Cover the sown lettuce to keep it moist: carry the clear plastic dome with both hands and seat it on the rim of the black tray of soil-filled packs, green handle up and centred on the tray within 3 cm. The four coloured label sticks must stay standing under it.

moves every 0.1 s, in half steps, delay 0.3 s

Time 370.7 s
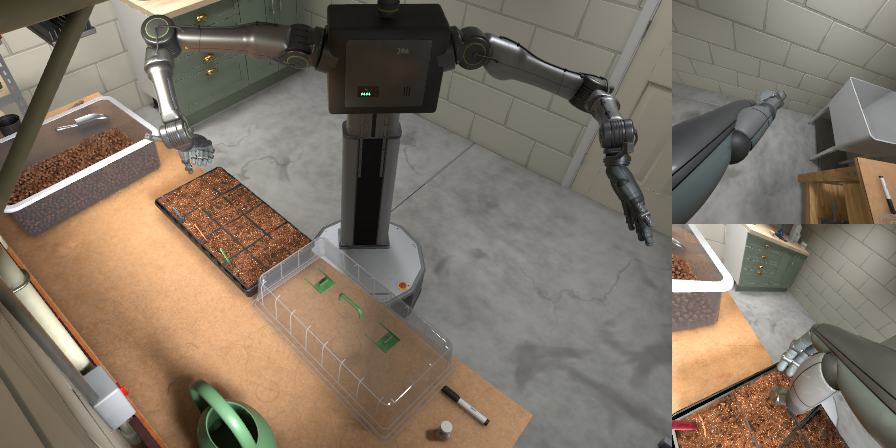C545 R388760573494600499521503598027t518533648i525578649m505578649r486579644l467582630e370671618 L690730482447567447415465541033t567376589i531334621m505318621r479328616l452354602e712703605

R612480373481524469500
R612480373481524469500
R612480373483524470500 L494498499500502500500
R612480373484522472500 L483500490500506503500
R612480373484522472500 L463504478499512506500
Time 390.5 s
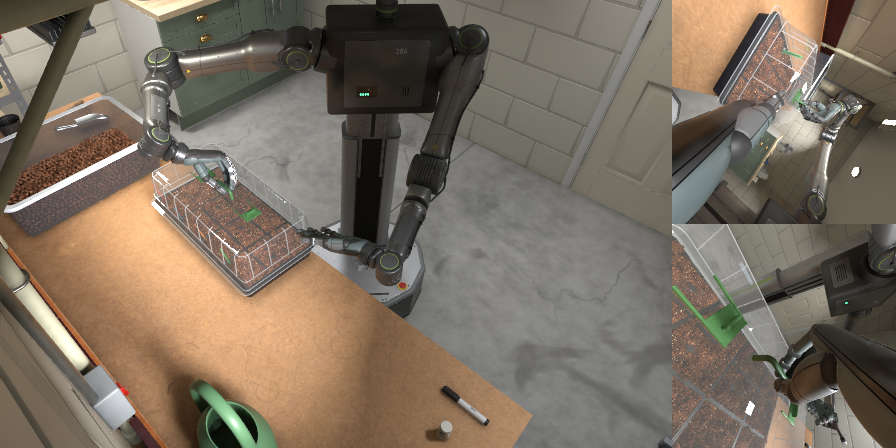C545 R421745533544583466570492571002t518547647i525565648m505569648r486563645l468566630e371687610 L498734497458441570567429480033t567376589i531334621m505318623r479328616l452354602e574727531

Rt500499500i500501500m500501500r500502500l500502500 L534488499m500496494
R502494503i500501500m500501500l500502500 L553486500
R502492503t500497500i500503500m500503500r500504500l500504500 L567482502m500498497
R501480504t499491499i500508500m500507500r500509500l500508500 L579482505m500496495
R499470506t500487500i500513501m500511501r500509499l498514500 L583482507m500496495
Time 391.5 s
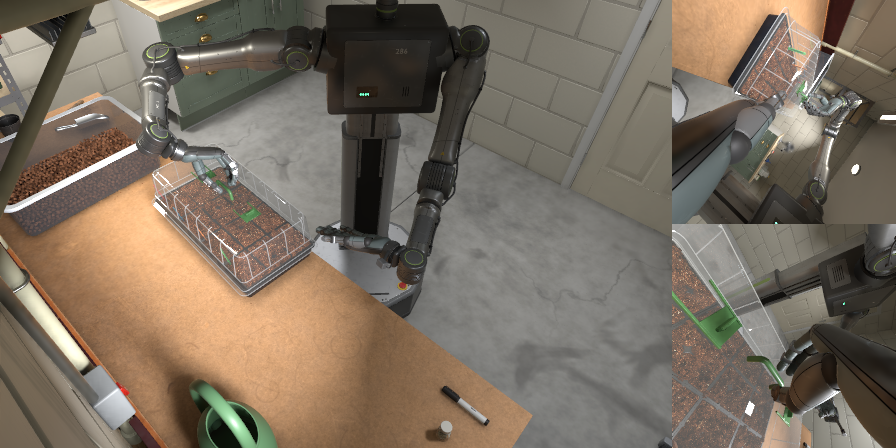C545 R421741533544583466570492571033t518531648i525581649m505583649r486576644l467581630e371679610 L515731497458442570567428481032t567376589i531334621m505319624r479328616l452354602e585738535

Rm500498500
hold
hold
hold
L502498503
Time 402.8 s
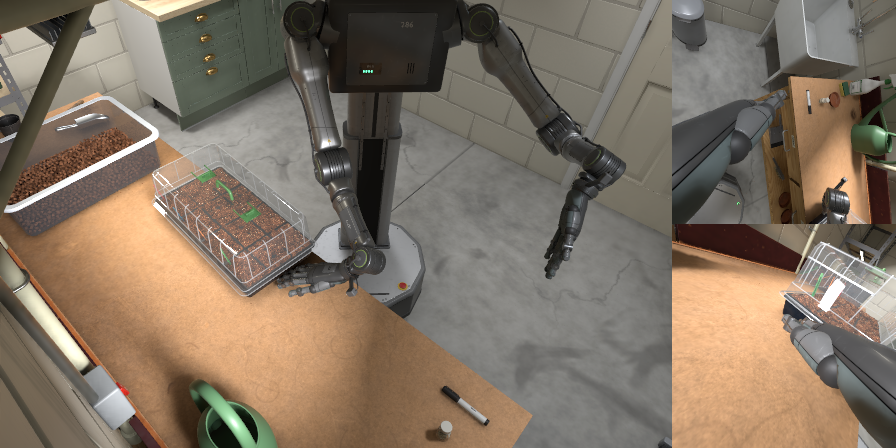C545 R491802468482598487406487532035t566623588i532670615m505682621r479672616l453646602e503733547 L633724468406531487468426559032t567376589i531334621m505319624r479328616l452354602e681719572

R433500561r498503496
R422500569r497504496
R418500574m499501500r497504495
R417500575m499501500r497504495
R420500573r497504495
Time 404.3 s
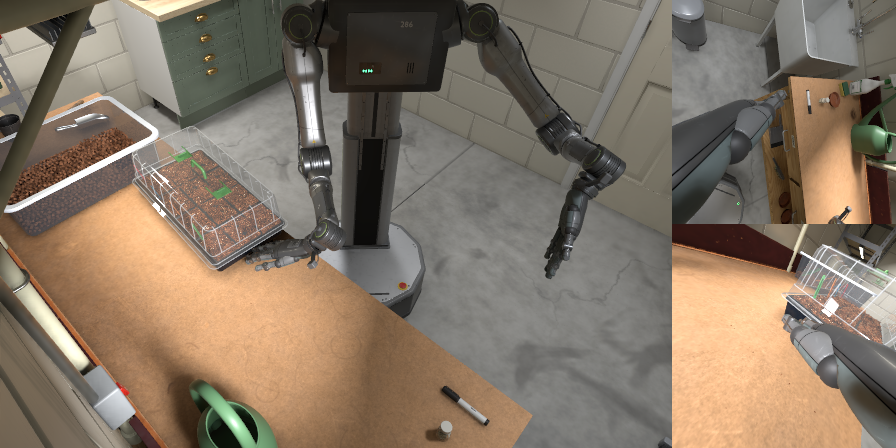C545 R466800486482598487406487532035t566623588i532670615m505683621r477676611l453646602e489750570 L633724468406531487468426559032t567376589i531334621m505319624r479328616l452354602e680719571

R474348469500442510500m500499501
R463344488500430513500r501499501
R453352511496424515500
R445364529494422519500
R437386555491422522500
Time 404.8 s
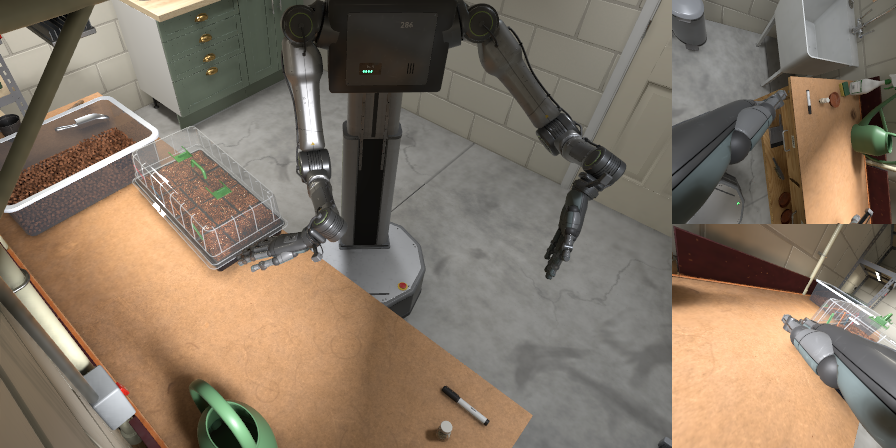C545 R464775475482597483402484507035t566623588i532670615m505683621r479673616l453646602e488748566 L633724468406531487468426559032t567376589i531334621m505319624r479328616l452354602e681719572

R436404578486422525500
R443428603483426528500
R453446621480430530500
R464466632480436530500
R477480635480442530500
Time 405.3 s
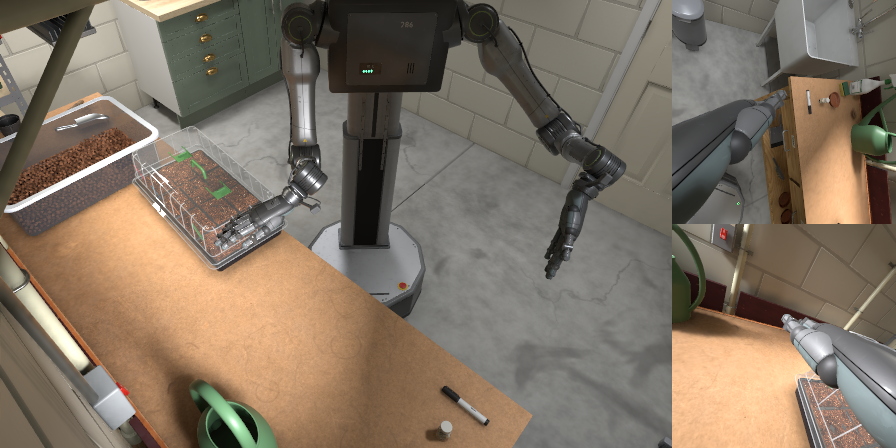C545 R453753484482593469414469459035t566623588i532670615m505683621r479672616l453646602e477756586 L633724467406531487468426559032t567376589i531334621m505319624r479328616l452354602e680719571

R485490636479446528500
R495500636480450527500
R501506637482452526500
R505512639484456525500
R509518641485456524500
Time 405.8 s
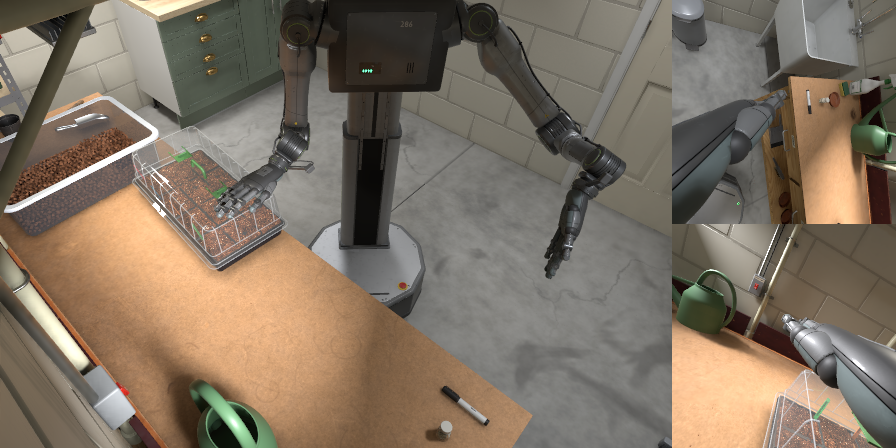C545 R448748508479584449444447436035t566623588i532670615m505683621r479672616l453646602e468758629 L633724468406531487468426559032t567376589i531334621m505319624r479328616l452354602e680719571

R513522643486456525500
R519528651490456523500
R522534659492456523500
R522532639495462516500
R516524604497472512500
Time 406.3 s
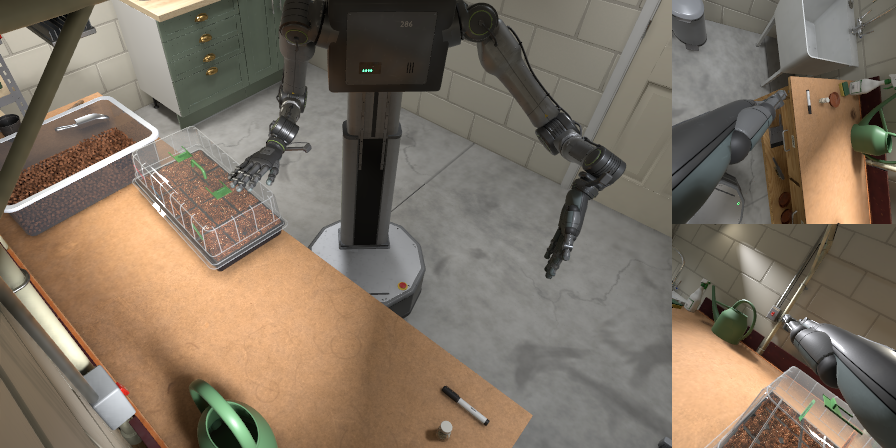C545 R450751534481575436476433430035t566623588i532670615m505683621r479672616l453646602e464742671 L633724468406531487468426559032t567376589i531334621m505319624r479328616l452354602e680719571

R512518569499480506500
R506516548500486503500
R503516540501490502500
R505514539502490503500
R505512539502490503500
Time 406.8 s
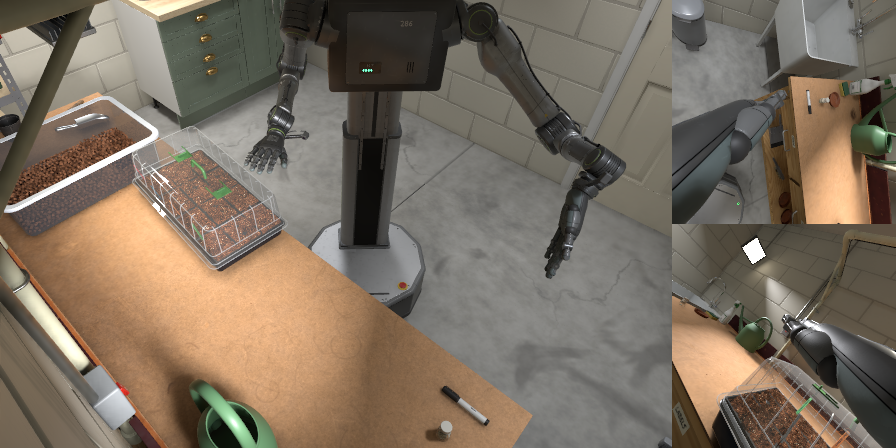C545 R454755553487571431496430429035t566623588i532670615m505683621r479672616l453646602e463725693 L633724468406531487468426559032t567376589i531334621m505319624r479328616l452354602e680719571

R505512539501490504500
R502512539500492503500
R505524554501488504500
R511544584505482506500
R514572615508476507500
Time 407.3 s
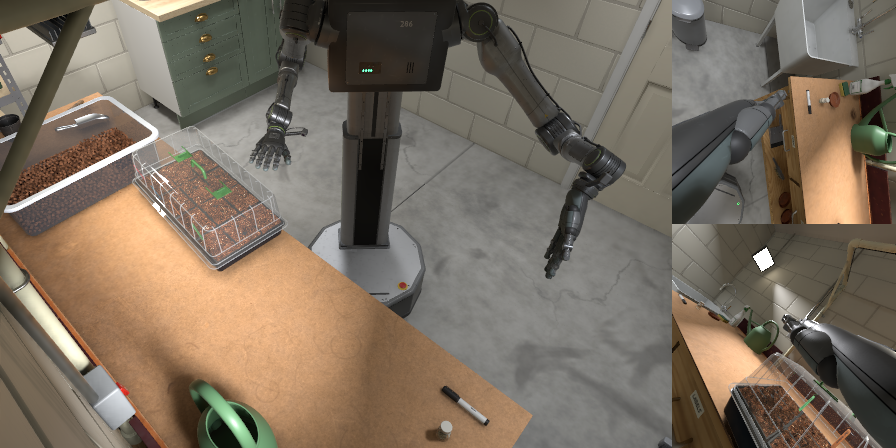C545 R455758560489571431502430428035t566623588i532670615m505683621r479672616l453646602e463719698 L633724468406531487468426559032t567376589i531334621m505319624r479328616l452354602e680719571

R509596631512476503500
R496612631517480500500
R479622621524486495500
R464628612531492491500
R451628607537500489500
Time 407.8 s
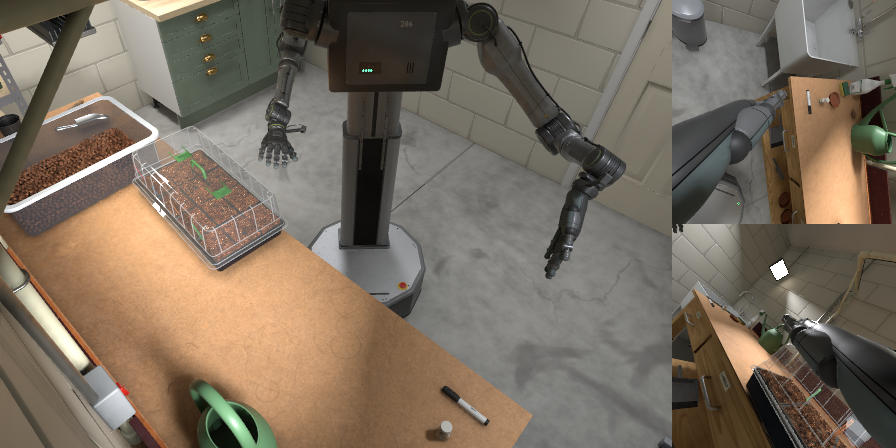C545 R457771580495574433514434426035t566623588i532670615m505683621r479672616l453646602e464708707 L633724468406531487468426559032t567376589i531334621m505319624r479328616l452354602e680719571

R440622603539506488500
R434614598540510490500
R435600589537512492500
R441582575532512493500
R455558557524510495500
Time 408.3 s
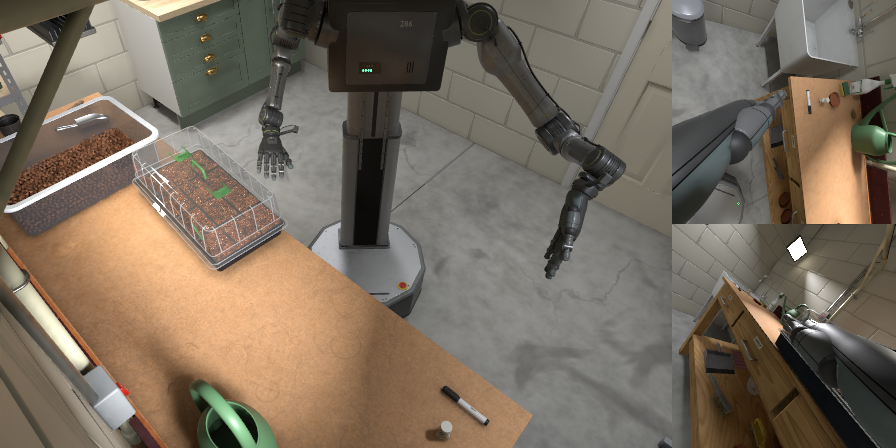C545 R449796601501587451511451414035t566623588i532670615m505683621r479672616l453646602e456704708 L633724467406531487468426559032t567376589i531334621m505319624r479328616l452354602e680719571

R473534533
hold
hold
hold
hold
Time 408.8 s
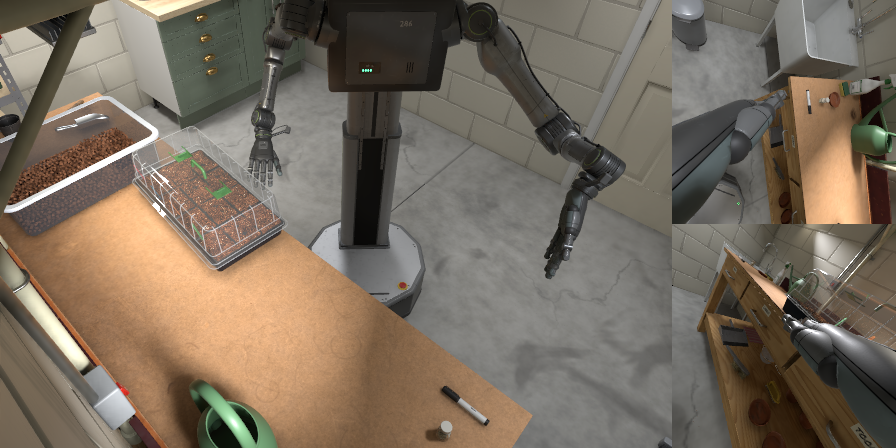C545 R441808612502593464504464407035t566623588i532670615m505683621r479672616l453646602e451704707 L633724468406531487468426559032t567376589i531334621m505319624r479328616l452354602e680719571

hold
hold
hold
R500502500
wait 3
R488502494
R478504487
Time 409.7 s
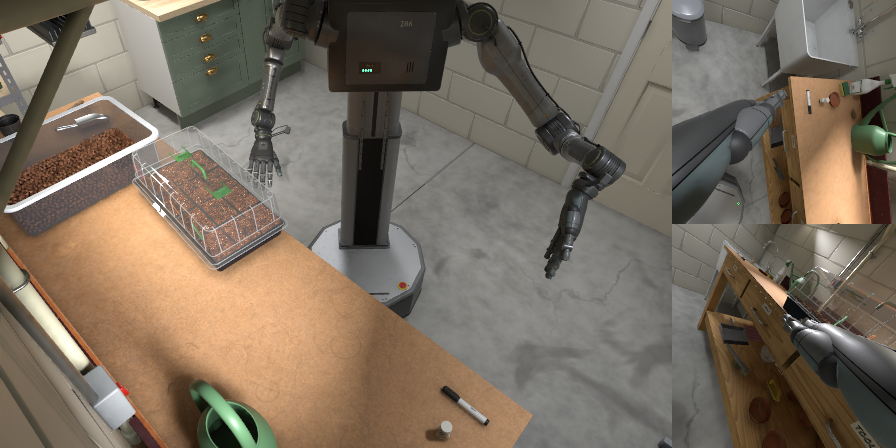C545 R441808612502594465504465407035t566623588i532670615m505683621r479672616l453646602e451704706 L633724468406531487468426559032t567376589i531334621m505319624r479328616l452354602e680719571

R466506478
R462508473
R462508473
R466506475
R468504477501500502500
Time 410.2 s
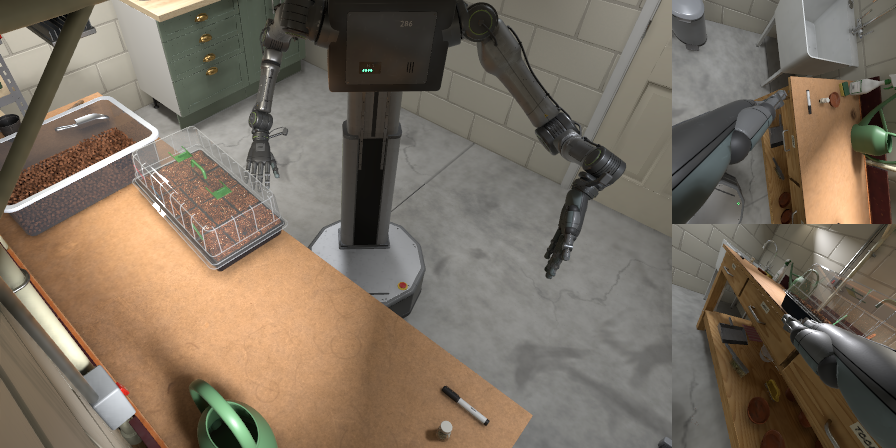C545 R437809609502593465504465407035t566623588i532670615m505683621r479672616l453646602e447705704 L633724468406531487468426559032t567376589i531334621m505319624r479328616l452354602e680719571

R469502476
R462500473
R452500463r499500500l498501499
R438500451r498500500l497501499
R424500439
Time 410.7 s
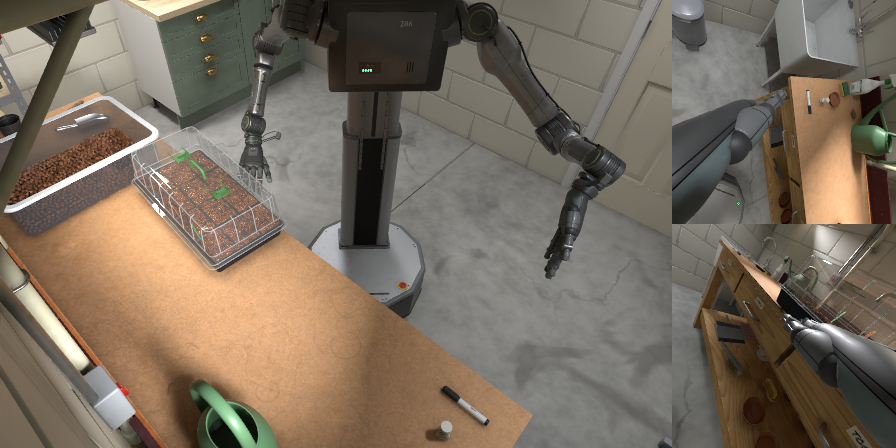C545 R431810604501594465505465406035t566623588i532670615m505683621r480672616l455645602e440707700 L633724468406531487468426559032t567376589i531334621m505319624r479328616l452354602e680719571

R415500434l496501498
R412500433r497500500
R420498440
R430498447l497501498
R446498458r498501499l497501498
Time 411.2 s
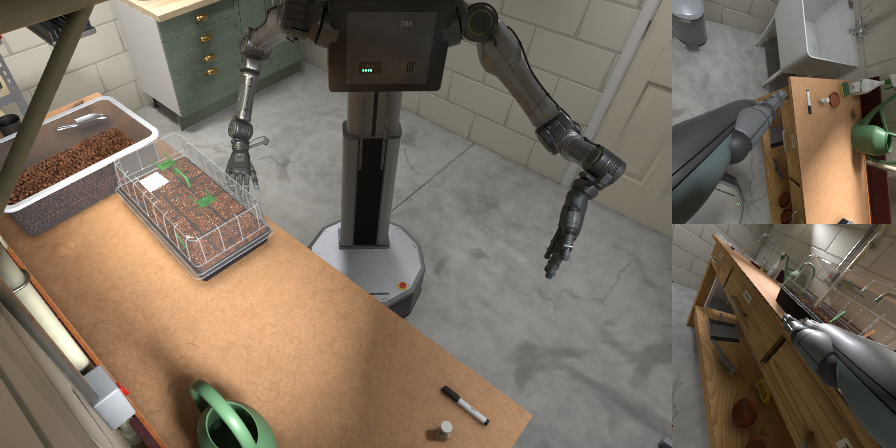C545 R417810593501594465505465407035t566623588i532670615m505683621r480672616l453646602e427709692 L633724468406531487468426559032t567376589i531334621m505319624r479328616l452354602e680719571

R459498469r498501499
R476498481l498501499
hold
Rr498501498l499501499
hold
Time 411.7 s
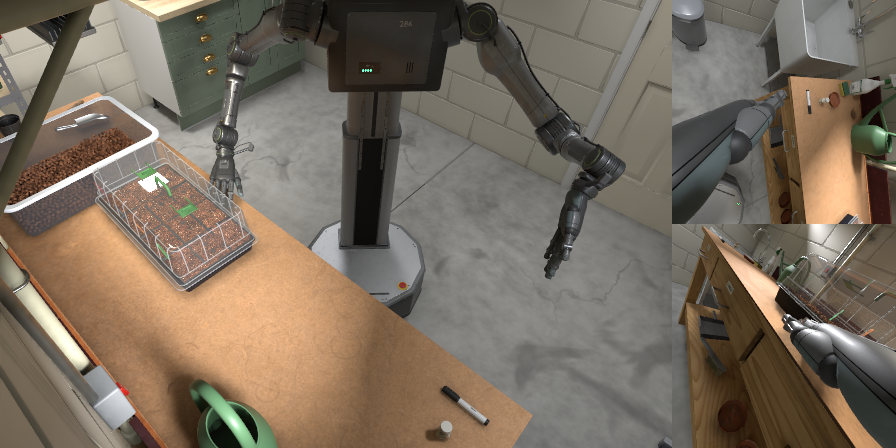C545 R407810585501594465505465406035t566623588i532670615m505683621r479672617l451646601e418709684 L633724468406531487468426559032t567376589i531334621m505319624r479328616l452354602e680719571

hold
Rl500501498
hold
Rl500502498
R495500496
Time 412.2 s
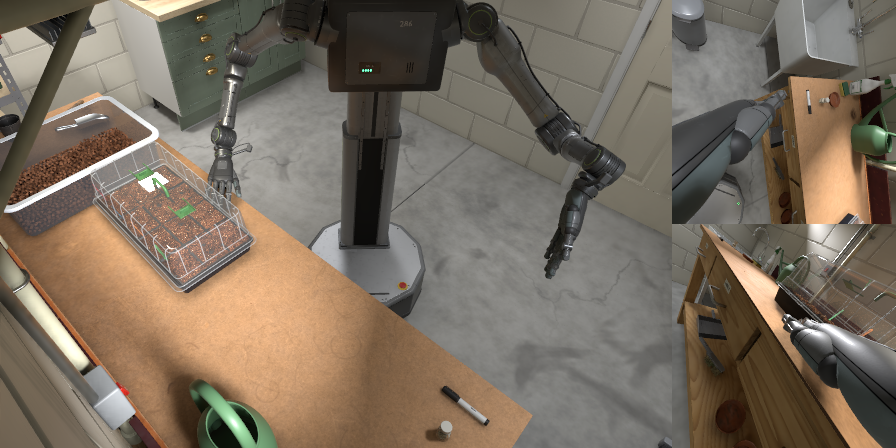C545 R406810585501594465505465406035t566623588i532670615m505683621r479672616l452646602e417709684 L633724468406531487468426559032t567376589i531334621m505319624r479328616l452354602e680719571

R486500488l500501500
R475500476r497501499l499501499
R463500468
R459498466l499498501
R460498467r496502498l499497502
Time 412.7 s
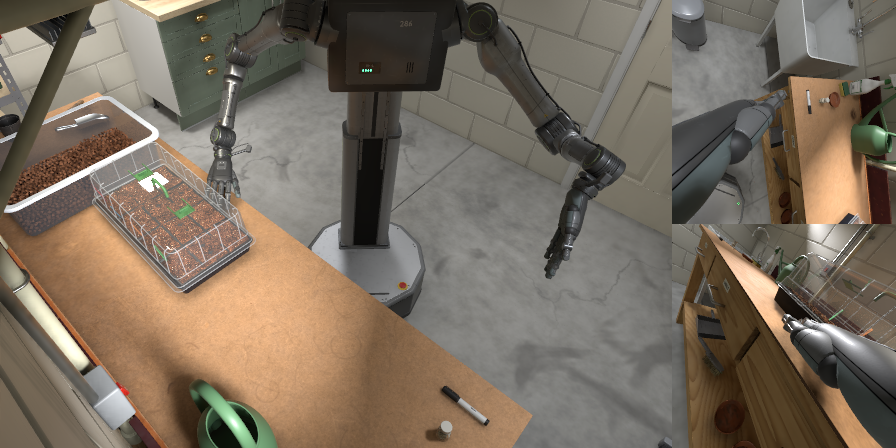C545 R405810583501594465505465406035t566623588i532670615m505683621r480672616l453647601e416710682 L633724468406531487468426559032t567376589i531334621m505319624r479328616l452354602e680719571

Rl499501498
R496500501l500499500
R522498526r495502497l500504495
R547496552r495503496
R565482569r500500499
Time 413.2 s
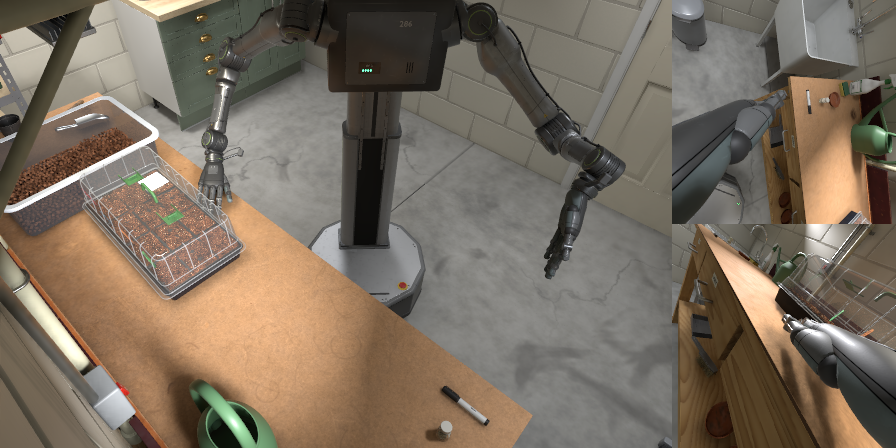C545 R399810578501594465505465406035t566623588i532670615m505683621r480672617l453643606e412710677 L633724467406531487468426559032t567376589i531334621m505319624r479328616l452354602e680719571

R573458577r503499502
R574434575
R567418569r502499502
R559418558r501500499
R545430546r501501498
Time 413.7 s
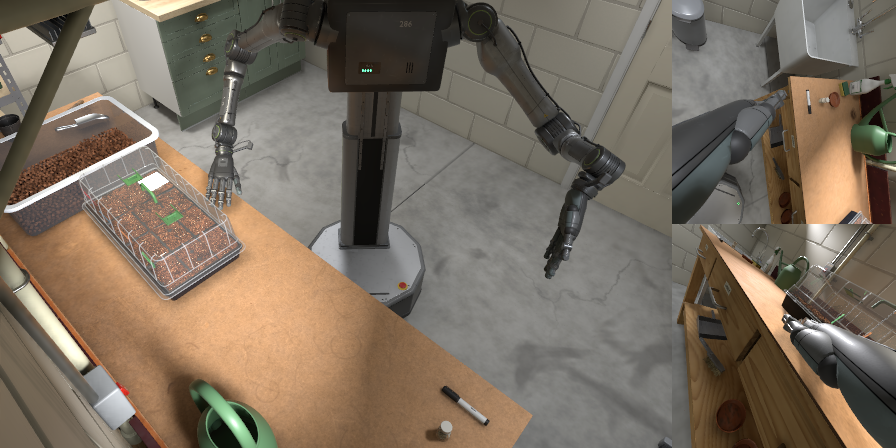C545 R410806589501594465505465406035t566623588i532670615m505683621r478674615l453644605e419704689 L633724468406531487468426559032t567376589i531334621m505319624r479328616l452354602e680719571

R530450530r500502497
R516472518r500501498
Rr500502497
hold
Rr500503496
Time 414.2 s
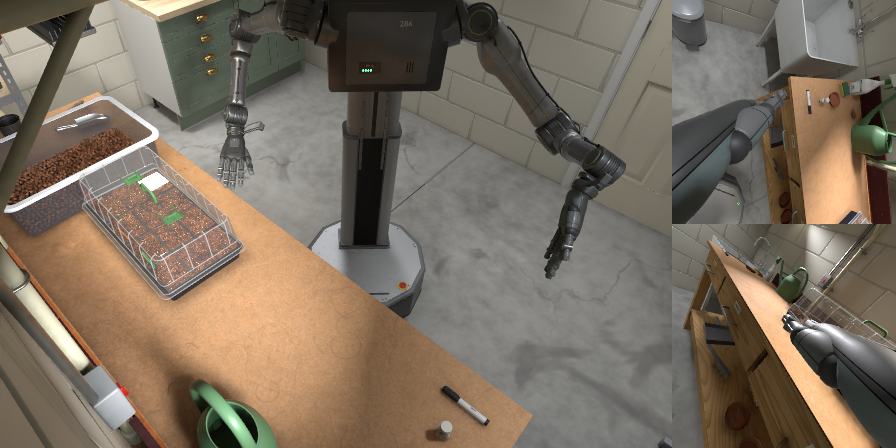C545 R419793598501594465504465406035t566623588i532670615m505683621r479671618l453644605e421692699 L633724468406531487468426559032t567376589i531334621m505319624r479328616l452354602e680719571

hold
hold
hold
Rr499503496
hold
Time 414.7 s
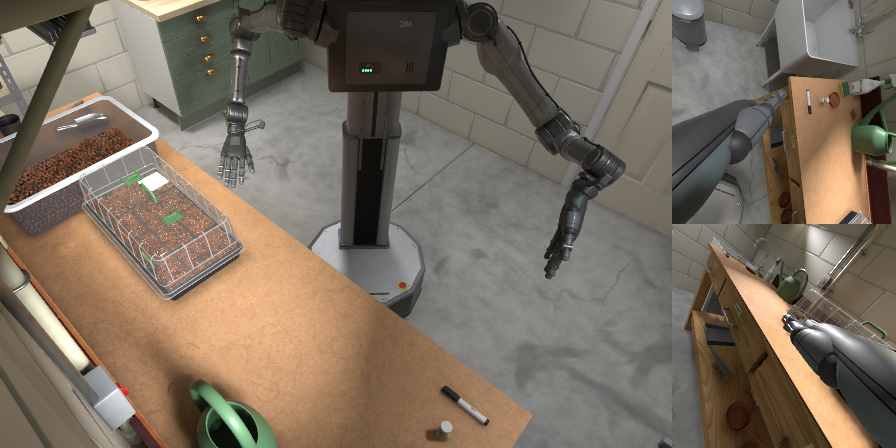C545 R419793598501594465504465406035t566623588i532670615m505683621r480669620l453644605e421692699 L633724467406531487468426559032t567376589i531334621m505319624r479328616l452354602e680719571

hold
hold
hold
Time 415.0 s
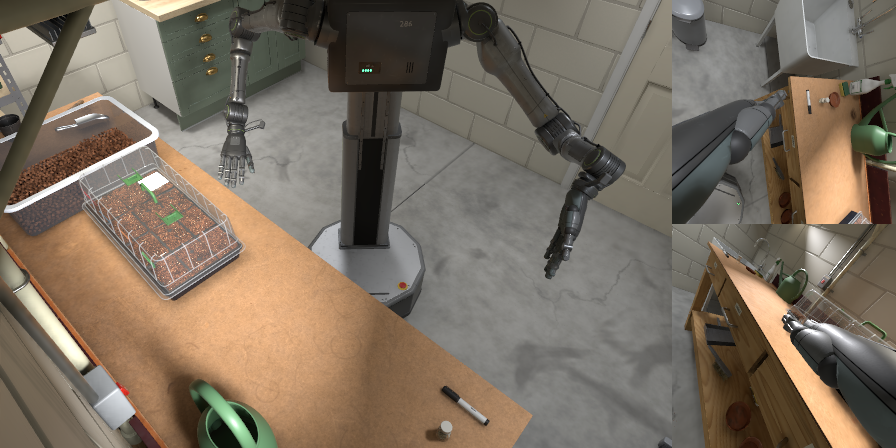C545 R419793598501594465504465406035t566623588i532670615m505683621r479669621l453644605e421692699 L633724468406531487468426559032t567376589i531334621m505319624r479328616l452354602e680719571

hold
hold
hold
hold
hold
hold
hold
hold
hold
hold
hold
hold
hold
hold
hold
hold
hold
hold
hold
hold
hold
hold
hold
hold
hold
hold
Rl500499501
Rl500502497
hold
Rl499504495
hold
hold
hold
hold
hold
hold
hold
hold
hold
hold
Rl500499501
Rl500502497
hold
Rl499504495
hold
hold
hold
hold
hold
hold
Rl500499501
Rl500502497
hold
Rl499504495
hold
hold
hold
hold
hold
hold
hold
Rl500499501
Rl500502497
hold
Rl499504495
hold
hold
hold
hold
hold
hold
hold
hold
hold
Rl500499501
Rl500502497
hold
hold
hold
hold
hold
hold
hold
hold
hold
Rl499503496
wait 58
done
